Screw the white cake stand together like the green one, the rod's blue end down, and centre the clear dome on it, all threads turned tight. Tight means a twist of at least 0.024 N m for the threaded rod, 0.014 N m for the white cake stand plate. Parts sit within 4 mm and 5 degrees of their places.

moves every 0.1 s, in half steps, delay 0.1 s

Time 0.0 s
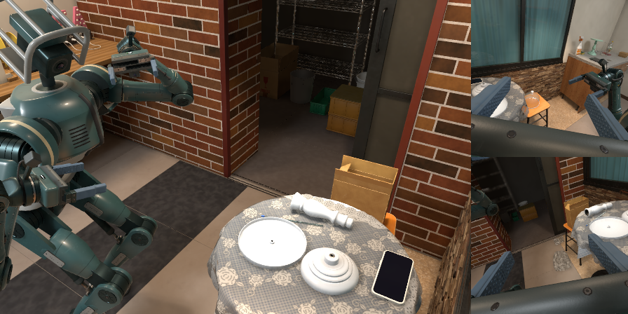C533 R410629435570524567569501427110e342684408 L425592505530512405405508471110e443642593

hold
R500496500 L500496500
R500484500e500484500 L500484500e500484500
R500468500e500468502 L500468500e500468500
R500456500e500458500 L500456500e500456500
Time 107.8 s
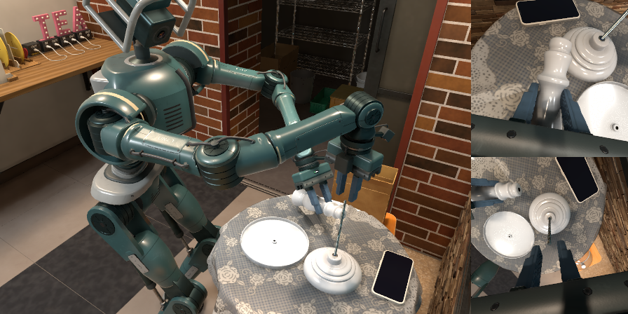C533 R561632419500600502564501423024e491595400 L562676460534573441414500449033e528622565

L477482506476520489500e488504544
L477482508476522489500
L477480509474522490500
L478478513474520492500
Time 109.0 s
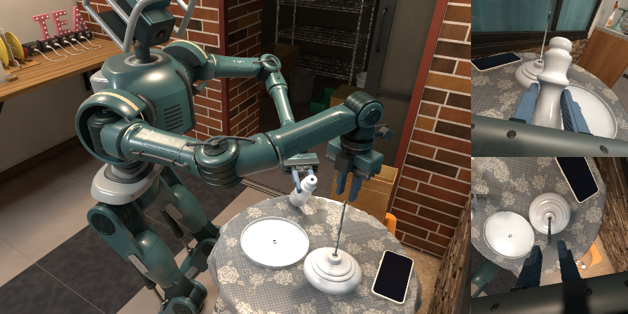C533 R561632419500600502564501423024e491595400 L550664470508520402400500492033e525613583

L494474511486510500500
L497472507492504499500
L498478502
L500484500
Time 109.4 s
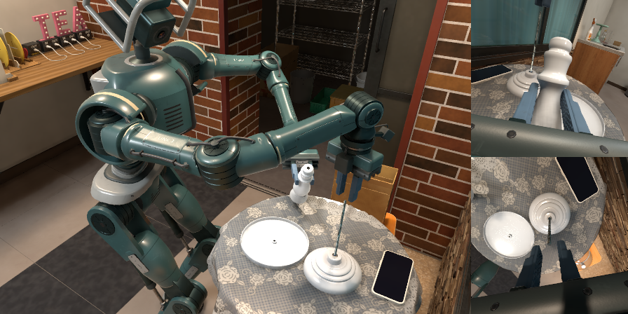C533 R561632419500600502564501423024e491595400 L549659473502511401400500498033e525611584

hold
hold
hold
L499494504494500501500
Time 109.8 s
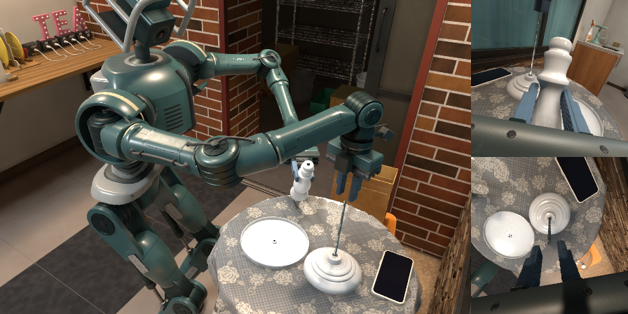C533 R561632419500600502564501423024e491595400 L549658473502511401400500499033e525610584

L500488512486500500500
L501482522478500499500
L502478528472500500500
L500478528468500501500
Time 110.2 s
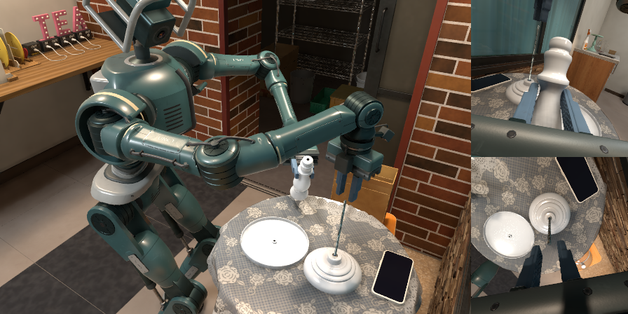C533 R561632419500600502564501423024e491595400 L549655476501498400400500499033e523614587

L500480530468500501500
L501482532467500499500
L499484531469500499500
L500488524474500500500
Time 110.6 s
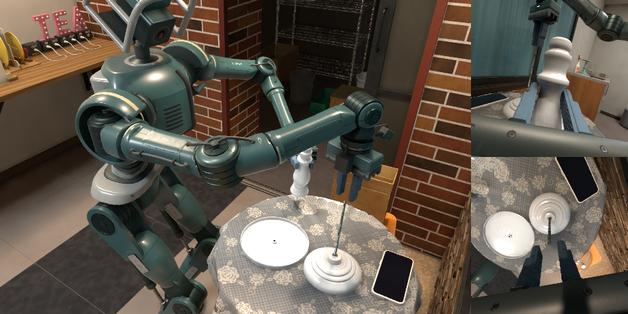C533 R561632419500600502564501423024e491595400 L549651483501475403400501499033e520621589

L501490518482500501500
L500496510490500501500
hold
hold
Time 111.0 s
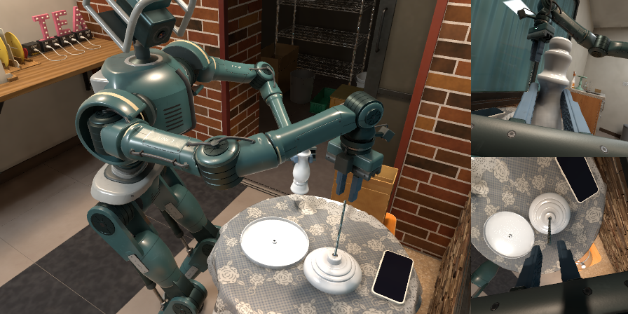C533 R561632419500600502564501423024e491595400 L549649486501464407400500499033e519623589

hold
R496500499502498498500 L502492490
R488502498507496493500 L505480477500498500500
R473508498512494488500 L508464458
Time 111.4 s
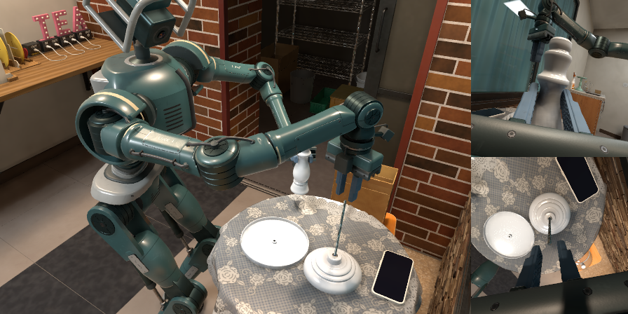C533 R561632419501600503565501424024e489596397 L549648485501464407400500499033e520623588

R462516500518490483500 L513452441500496498500
R453524507521488481500 L516442431498494498500
R448530516523488480500 L516442429498494500500
R443538527523488480500 L514442429500494500500
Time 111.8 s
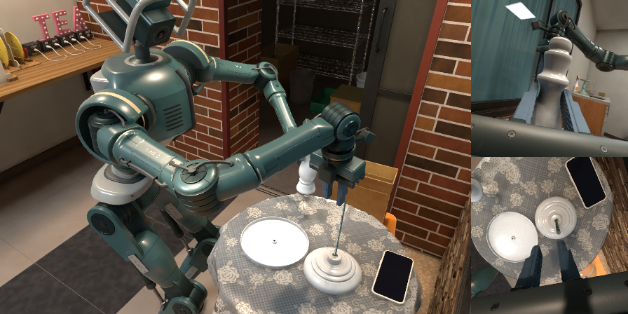C533 R552636419514598516570502429024e476605382 L552637472504462407400500495033e524621581

R438544534523490480500 L514442429500494500500
R435550540523490480500 L513442427500494500500
R436554546524490482500 L513442427500492500500
R437556550522490483500 L512444429498492500500
